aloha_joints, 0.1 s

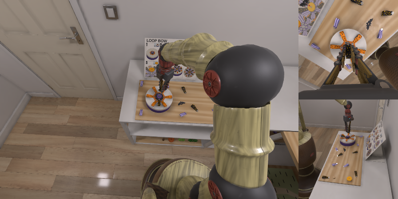R joints -32 15 22 92 -1 51 -117, 526 302 169, 1 0 -100, -51 -86 0, 17. Torso joints 174. Base. Camera 39 218 849, 48 17 -86, 34 -94 0
[-0.550, 0.257, 0.388, 1.602, -0.010, 0.882, -2.047, 0.13, 0.174, 0.000, 0.000, 0.000]

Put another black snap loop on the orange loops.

[-0.624, 0.247, 0.415, 1.636, -0.001, 0.834, -1.853, 0.09, 0.174, 0.000, 0.000, 0.000]
